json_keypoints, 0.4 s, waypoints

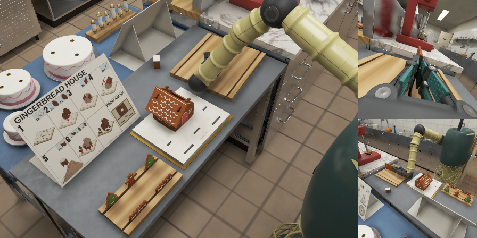R 856 -312 79, 25 -97 0, -97 -25 0, 7. Camera 65 692 1082, 48 -44 -76, -68 -73 -1
{"arm": {"points": [825.9, -195.7, 78.2, 868.7, -308.6, 78.7, 842.8, -315.3, 78.8]}}

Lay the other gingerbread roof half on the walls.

{"arm": {"points": [822.9, -194.2, 111.7, 866.9, -306.6, 111.1, 840.7, -313.6, 111.3]}}
